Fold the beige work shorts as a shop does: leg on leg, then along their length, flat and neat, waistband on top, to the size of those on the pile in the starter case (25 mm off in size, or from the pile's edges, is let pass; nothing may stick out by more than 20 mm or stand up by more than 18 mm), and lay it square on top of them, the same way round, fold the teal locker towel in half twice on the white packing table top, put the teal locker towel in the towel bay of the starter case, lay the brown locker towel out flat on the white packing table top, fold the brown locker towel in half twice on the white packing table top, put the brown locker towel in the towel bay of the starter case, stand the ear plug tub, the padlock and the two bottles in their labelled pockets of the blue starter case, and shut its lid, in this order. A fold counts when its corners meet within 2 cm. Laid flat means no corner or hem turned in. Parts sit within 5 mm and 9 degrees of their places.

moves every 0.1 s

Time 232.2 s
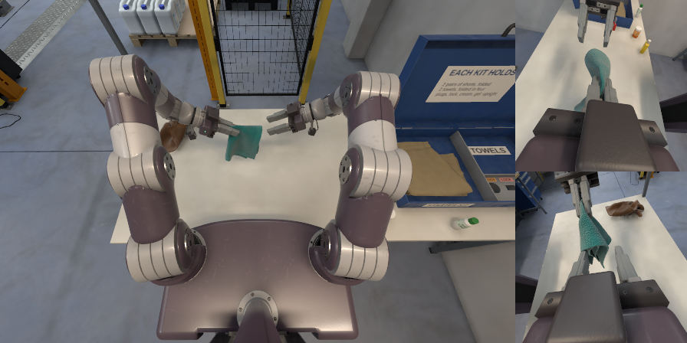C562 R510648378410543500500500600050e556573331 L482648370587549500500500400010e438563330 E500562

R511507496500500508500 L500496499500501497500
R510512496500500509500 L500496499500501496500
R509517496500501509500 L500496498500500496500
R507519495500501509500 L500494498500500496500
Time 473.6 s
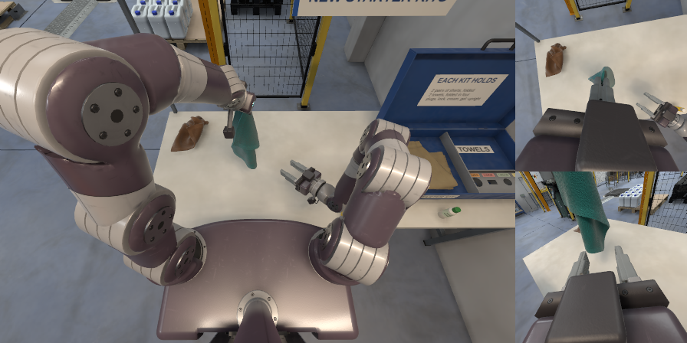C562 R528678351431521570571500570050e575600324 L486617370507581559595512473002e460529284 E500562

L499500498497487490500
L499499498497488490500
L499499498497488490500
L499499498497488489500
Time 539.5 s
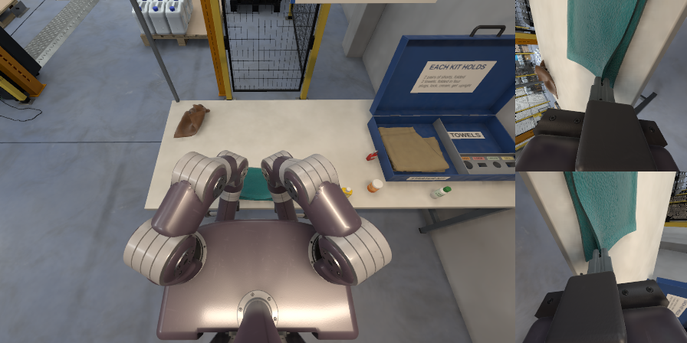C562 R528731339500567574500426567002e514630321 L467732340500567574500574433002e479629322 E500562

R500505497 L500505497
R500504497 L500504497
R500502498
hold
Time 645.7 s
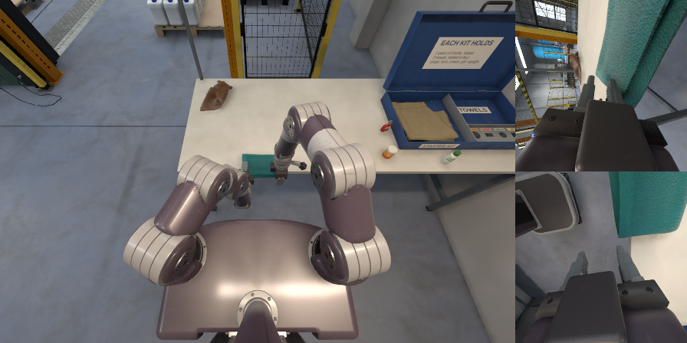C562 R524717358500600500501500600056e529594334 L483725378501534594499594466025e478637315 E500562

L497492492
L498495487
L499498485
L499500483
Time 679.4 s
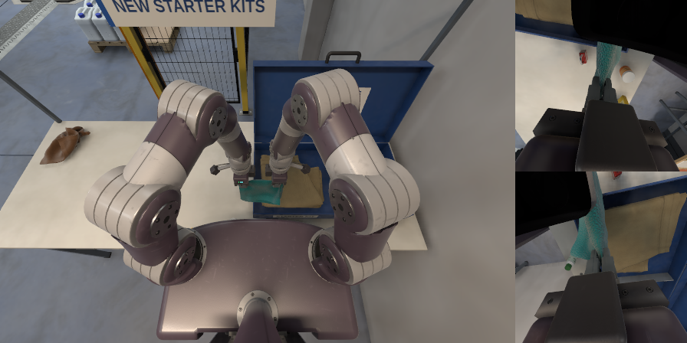C562 R517683334500600496500504600009e526560314 L485683333500600497499497400009e473561310 E500562

B512435500
B512437500
B511439500
B511441500
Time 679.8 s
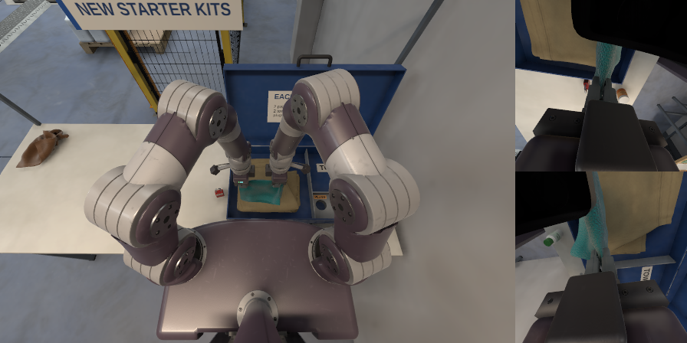C562 R517683334499600496500504600009e525560314 L485683332500600497499497400009e473561310 E500562

B510445501
B510447501
B509450500
B509453500
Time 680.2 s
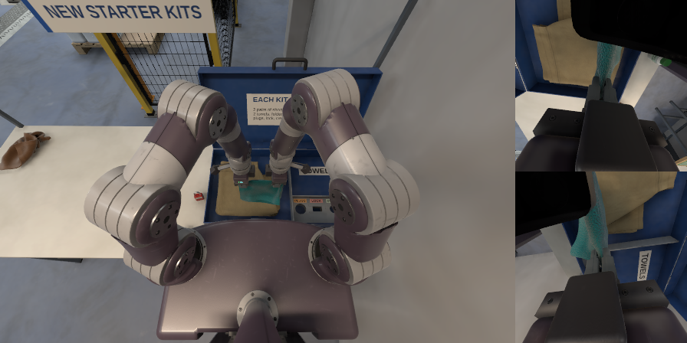C562 R516683334499600496500504600009e525560314 L485683332500600497499497400009e473561310 E500562

B508456500
B507460500
B507464500
B506467500
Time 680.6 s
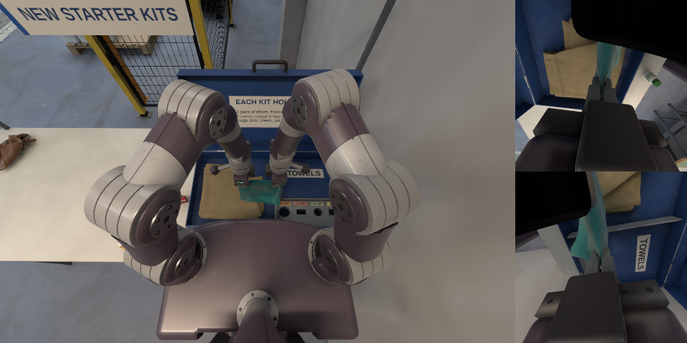C562 R516683334499600496500504600009e525560314 L484683332500600497499497400009e472561310 E500562

B505470501
B505475501
B504479500
B503483500
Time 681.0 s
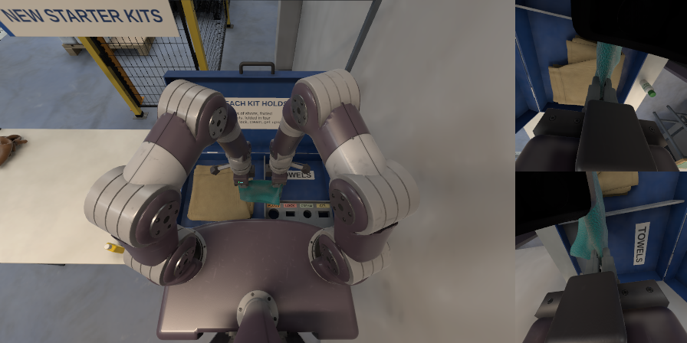C562 R516683334499600496500504600009e525560314 L484683332500600497499497400009e472561310 E500562

B502487500
B502491500
B501495500
hold
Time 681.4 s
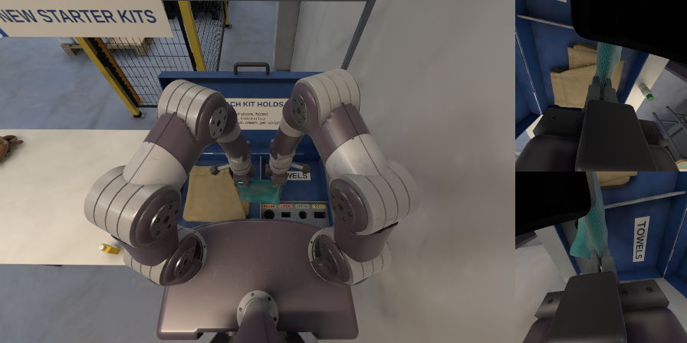C562 R516683334499600496500504600009e525560314 L485683332500600497499497400009e472561310 E500562

hold
hold
hold
hold
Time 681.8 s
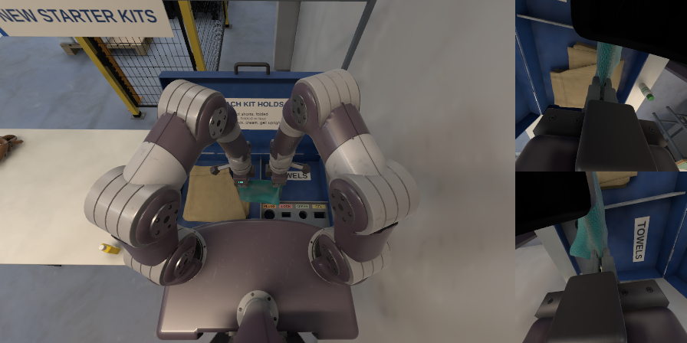C562 R517683334500600496501504600009e526560314 L485683333501600497499497400009e473561310 E500562

hold
hold
hold
hold
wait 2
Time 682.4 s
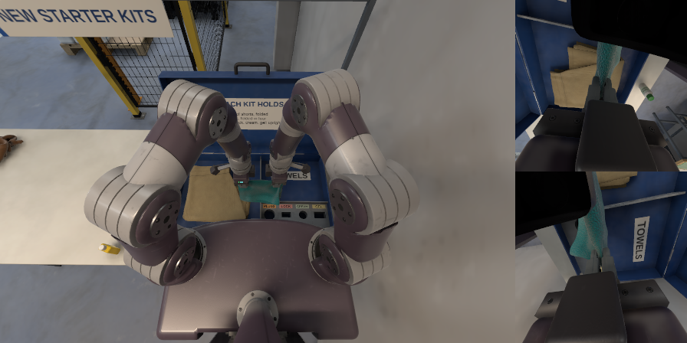C562 R517683334500600496500504600009e526560314 L485683333500600497499497400009e473561310 E500562

hold
R505499499 L505499499
R509499498 L510499498500500500500
R512500497499500500500 L512500498
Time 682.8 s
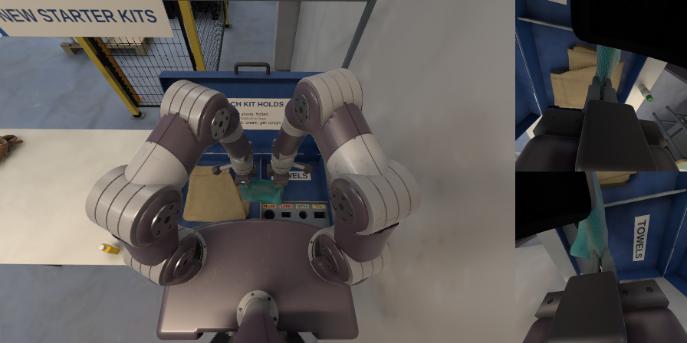C562 R519683334499600496501504600009e527560314 L487683332500600497499497400009e475562310 E500562

R514500497 L514500497499500500500
R515501497 L515500497
R516501497500501499500 L516501497
R516501496499501499500 L516502497
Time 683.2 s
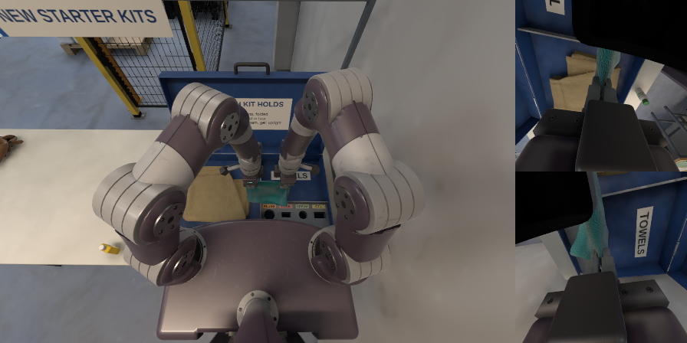C562 R525683333499600495501505600009e531560315 L493684331500600495499495400009e478563309 E500562

R516502495 L517502496499500500500
R517503495499500499500 L517502495
R518503495 L518503495499500499500
R518504493498500500500 L518504494498500499500
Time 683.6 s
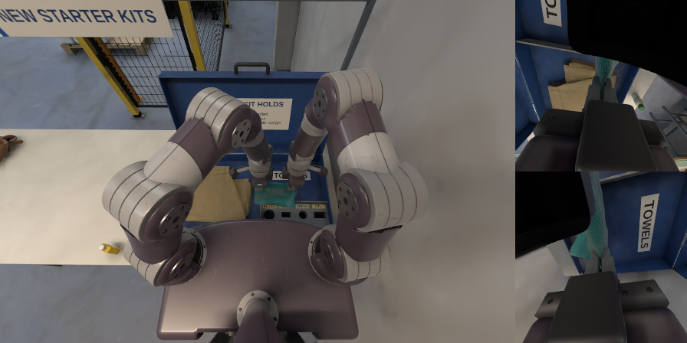C562 R533685332500600494501506600009e536560316 L501686330500600494499494400009e483565309 E500562

R518504492 L519504492498501500500
R518506490497500499500 L519505490497500500500
R519508488497500499500 L519508488497500499500
R518509487497500500500 L518510488497500499500
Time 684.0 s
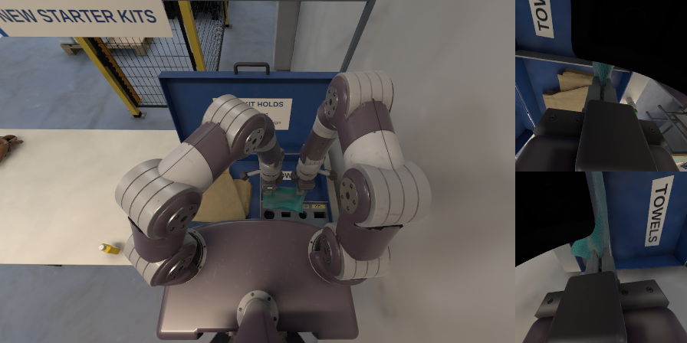C562 R541688328500599490501510599009e542563318 L509689326499600490498490400009e489569308 E500562

R517511487496500500500 L518511488496500499500
R516513490496500499500 L517513490496500499500
R515515494496500499500 L515515494496500499500
R512517497496500499500 L512518497496500499500
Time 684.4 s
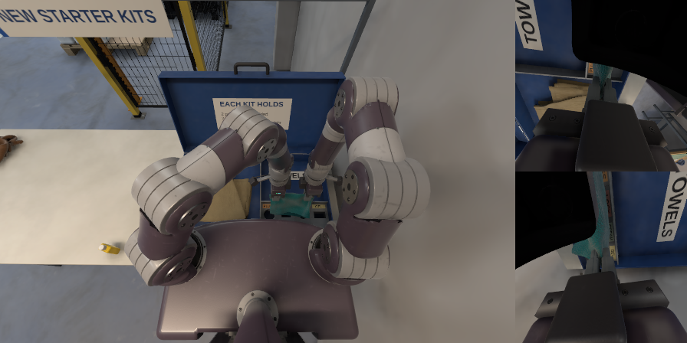C562 R549694324500599484501516599009e548568322 L517695323499599485498485401009e495575309 E500562

R509520501497500500500 L509521500496500500500
R505519507 L505520506
R501517512 L501517512500500499500
R499515517501500499500 L499515517502500499500
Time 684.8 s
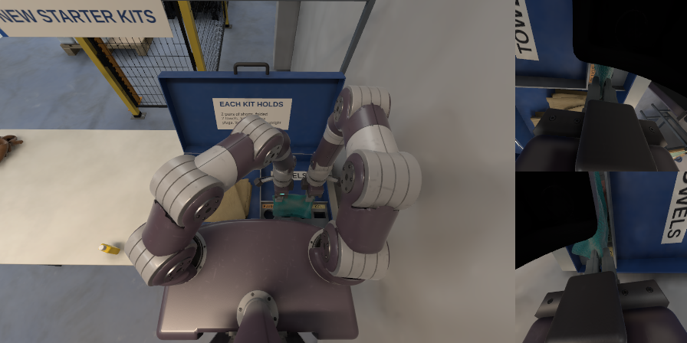C562 R551703327500598482501518598009e550577327 L520704325499598482498482402009e497585312 E500562

R499514519502500499500 L498514520
R499513520 L499513521
R500512520501500500500 L500512521502500500500
R500511520502500500500 L500511520
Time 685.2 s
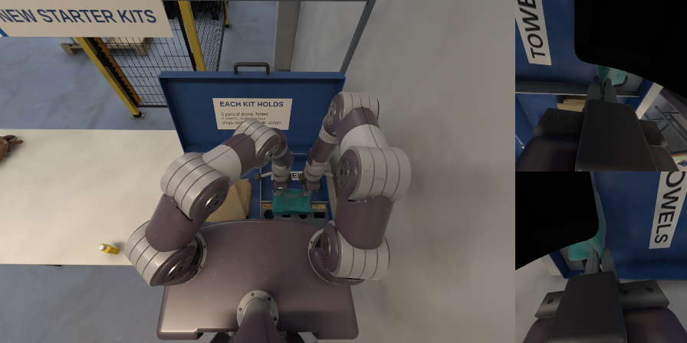C562 R552709336500599483501516599009e550584330 L520710334499599484498484401009e497593317 E500562

R499510520 L499510519
R499509520 L499510520502500500500
R499510519501501500500 L499510520
R499511518502500500500 L499510518
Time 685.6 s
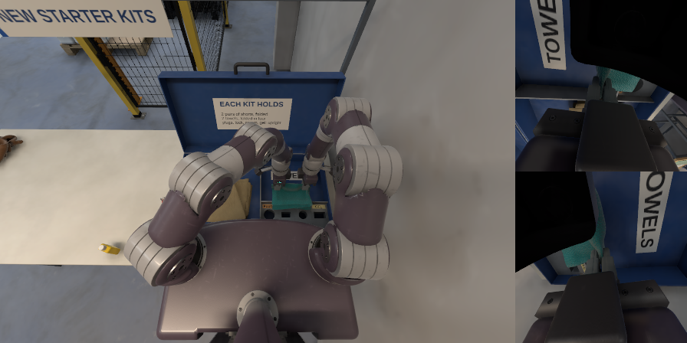C562 R552714345500599485502515599009e550591333 L520715343499599485498485401009e496600321 E500562

R500511517 L499511517502500499500
R500510516 L499511515
R499511514501501500500 L499511514
R499511514502500500500 L499511514501499500500
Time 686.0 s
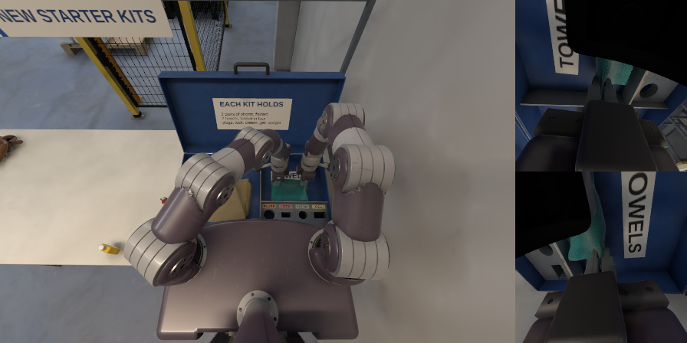C562 R552720352500599486502514599009e550597335 L520720351500599487498487401009e495608324 E500562

R499511513 L499511513
R499509512 L500510512502500500500
R500509511502501500500 L499509511
R500508510 L499508510
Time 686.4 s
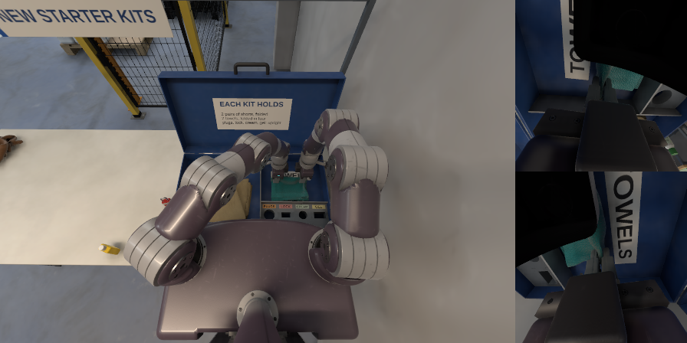C562 R552724358500599488502512599009e550603337 L520725356499599488498488401009e494616325 E500562

R499508508 L499508509502500499500
R499507508501500499500 L499507508
R499505507 L499505507
R499502504 L499503503501500500500
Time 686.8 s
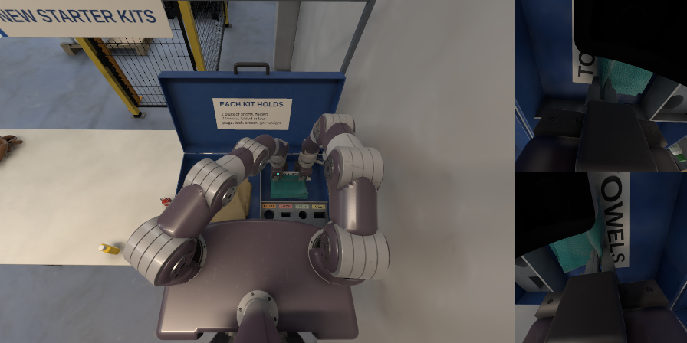C562 R552728362500599489502511599009e550608337 L520729360500599489498489401009e493621326 E500562

R499500501501500500500
R500500499
hold
hold
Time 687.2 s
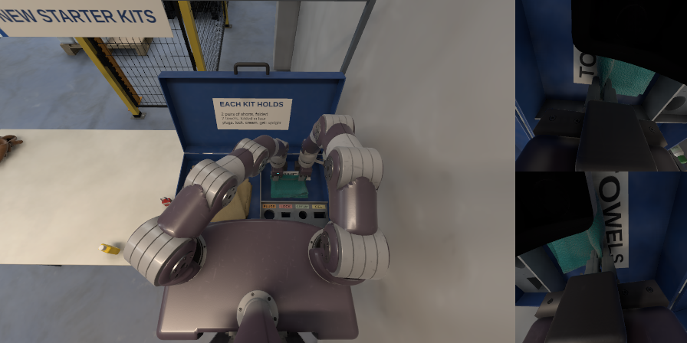C562 R552728362500599489502511599009e550608338 L520729361500599490498490401009e493622326 E500562

R499498501500500500510 L499498501500500500510
R499497503500500500518 L500497503500500500518
R499497504 L500497504
R499497504501500500510 L499497504500500500510
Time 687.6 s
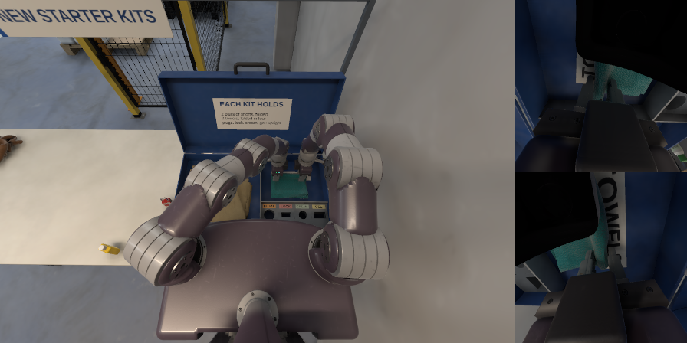C562 R552728363500599489502511599027e550608338 L520728362500599489498489401027e493622326 E500562

R500496505 L498496505
R500495506500500500507 L499495506501500500507
R499495506501500500500 L499494506
R499494507502500500500 L499494506502500500500
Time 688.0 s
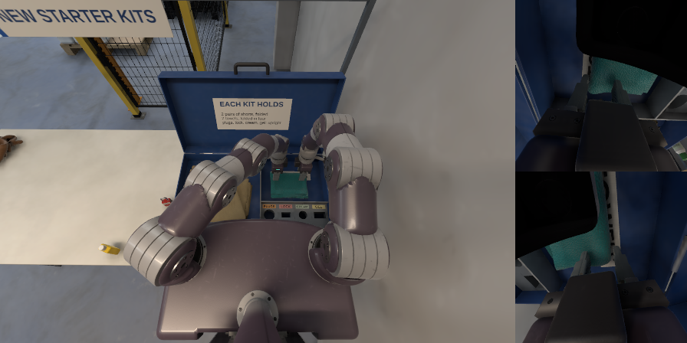C562 R552726366500600490502510599044e550608338 L520727365500599490498490401044e492623327 E500562

R499492508502500500500 L499492507503500500500
R499490508503500500500 L499490508503500500500
R499487506 L499487507502500500500
R499484504502500500503 L499485504502500500500
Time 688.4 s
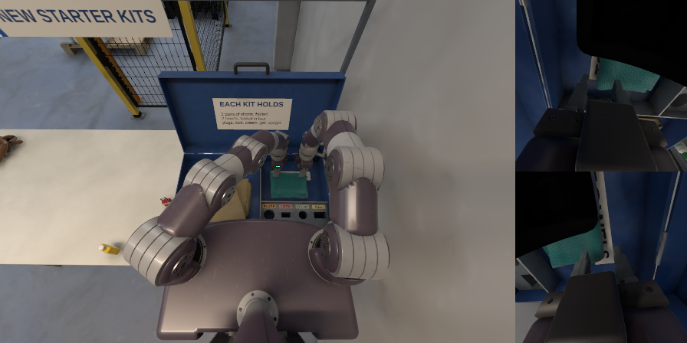C562 R552722370500600493502507600044e550605338 L520723368500600493498493400044e492620328 E500562

R499481501503500500500 L499481500503500500500
R499478496 L498477495
R497473489501500500500 L497473489501500500500
R494471483 L494471483
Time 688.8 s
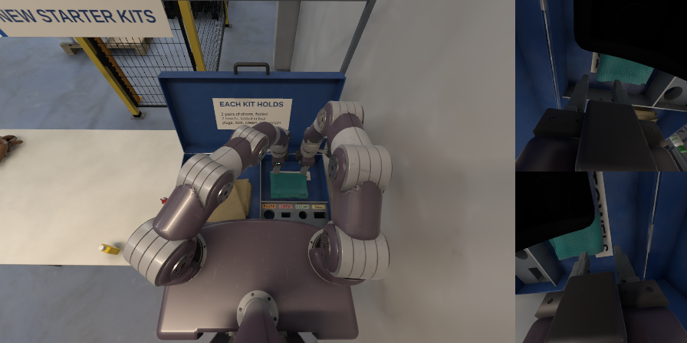C562 R552713368500600497502503600047e550594336 L520714367500600497498497400044e492607327 E500562

R492471476 L492471476
R491473471 L491473471
R491477469 L491477468
R492482469 L492482469
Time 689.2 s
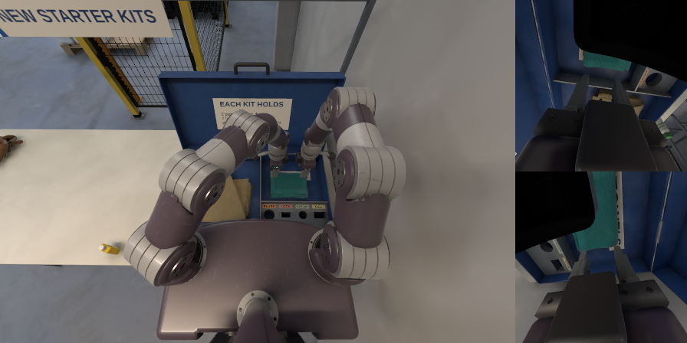C562 R549701357500600497502503600047e548580331 L517702356500600497498497400044e492590322 E500562

R493487474 L493487474
R495491481 L495491480
R497495489 L497495489
L498498496
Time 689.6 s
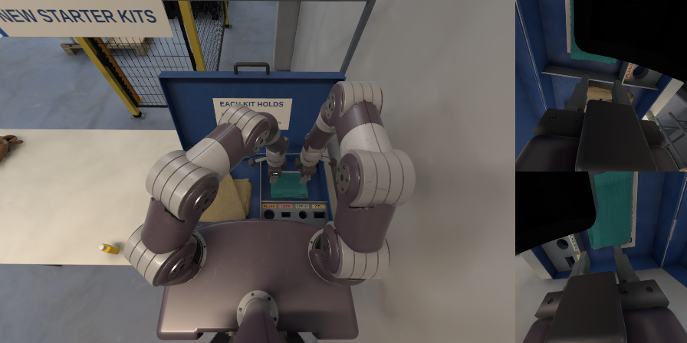C562 R547697350500600497502503600047e546574328 L515698348500600497498497400044e491583318 E500562

hold
hold
hold
R499495498e499496500 L499495499e499497500
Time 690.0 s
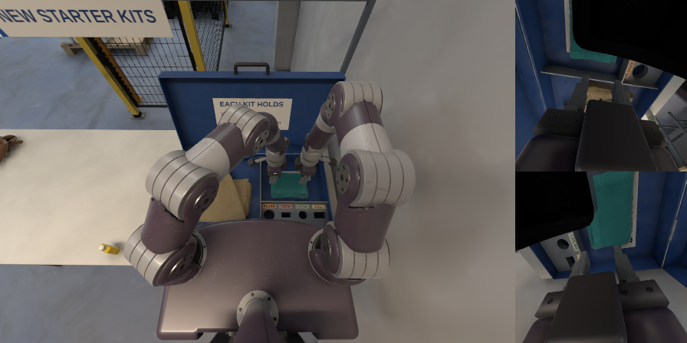C562 R547697349500600496502504600047e546574327 L514698348500600497498497400044e491583318 E500562

R499487499e499489500 L499487499e499489500
R499479499e499481499 L500479499e499482499
R499476499e499479499 L500477499e499479499
R499478499e499480499 L499478499e499480500
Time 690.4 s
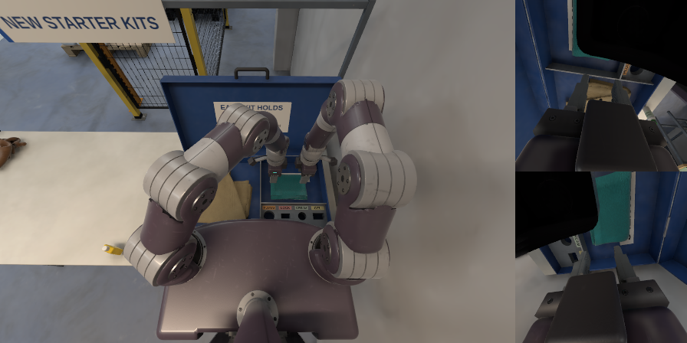C562 R546696349500600497502503600047e546573326 L515697348500600497498497400044e491581318 E500562

R499480499e499482500 L499480499e499481501
R499481499e499482501 L499481499e500482501
R499480500e500481501 L499480499e500481501
R499481499e500482501 L499481499e500482501
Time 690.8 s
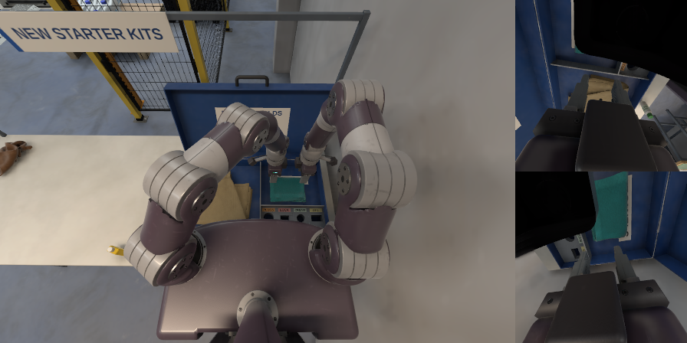C562 R546696349500600497502504600047e546573326 L514696348500600496498496400044e491581318 E500562

R499483498e500484502 L499484499e500484501
R499490498e500490503 L499490499e501490502
hold
R500499500
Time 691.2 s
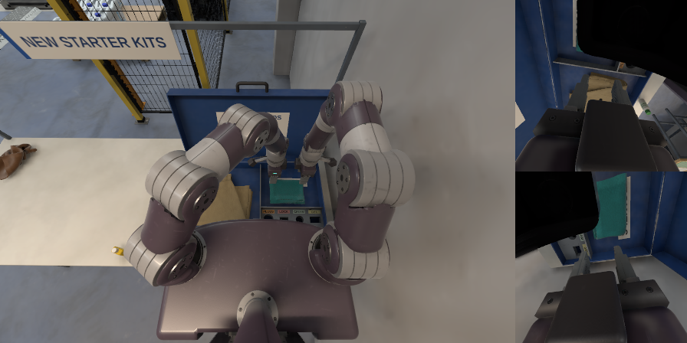C562 R546697349500600496502504600047e546574327 L515698348500600496498496400044e491583318 E500562

hold
hold
hold
B500501500
B500504500
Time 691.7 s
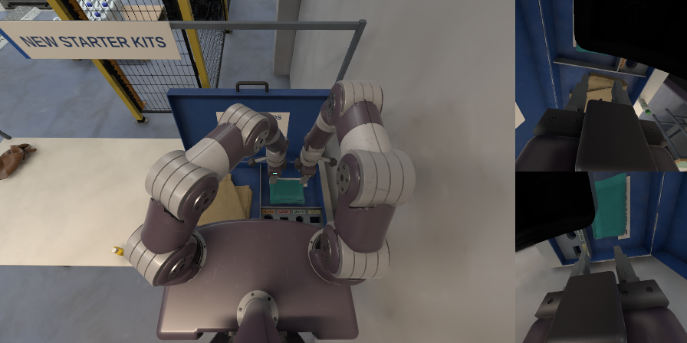C562 R546697349500600496502504600047e546574327 L514698348500600496498496400044e491582318 E500562

L499499499 B500508500
B500513500
B500517500
B500521500
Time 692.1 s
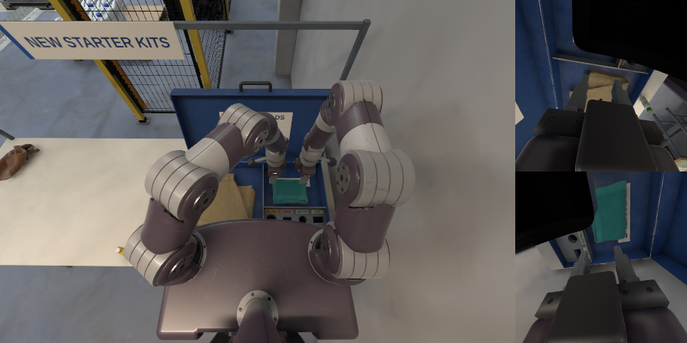C562 R546697349500600496502504600047e545574327 L514698348500600496498496400044e490582318 E500562

B500526500
B500530500
B500533500
B500537501
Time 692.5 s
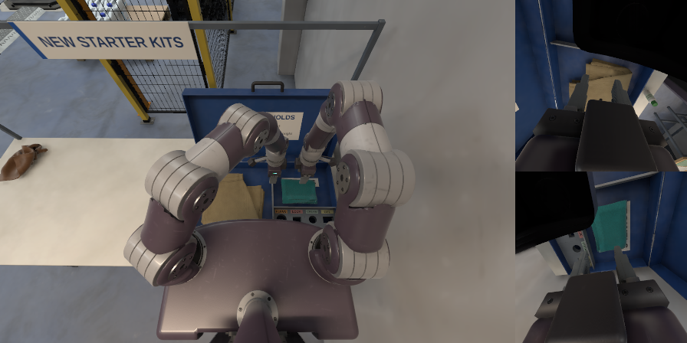C562 R546697349500600496502504600047e545574327 L514698348500600496498496400044e491582318 E500562

B500541501
B500545500
B501548500
B501551500
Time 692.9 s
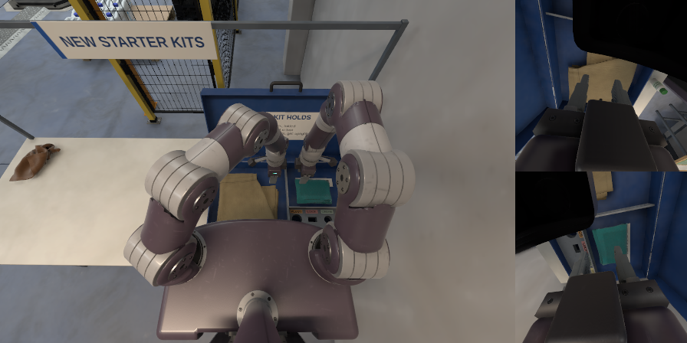C562 R546697349500600496502504600047e545574327 L514698348500600497498497400044e491582318 E500562

B500553501
B500556501
B500560500
B500563500
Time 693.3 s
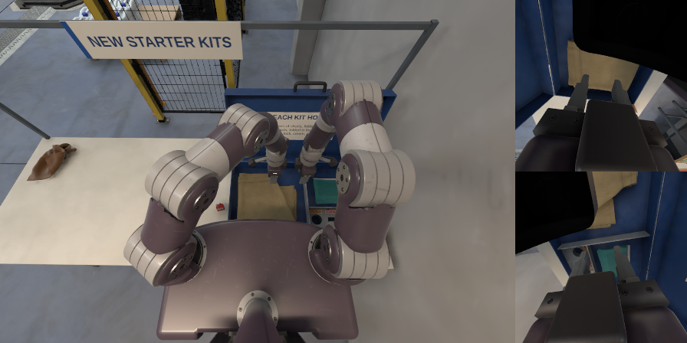C562 R546697349500600496502504600047e545574327 L514698348499600496498496400044e490582318 E500562

B500564501
B500567501
B500568500
B500570500
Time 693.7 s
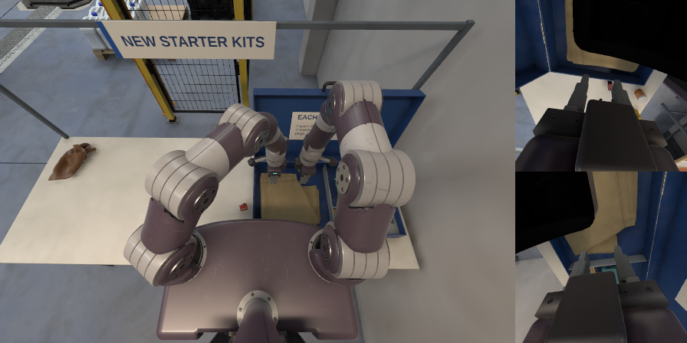C562 R546697349500600496502504600047e546574327 L514698348500600496498496400044e491582318 E500562

B500571501
B500573501
B501573500
B501574500
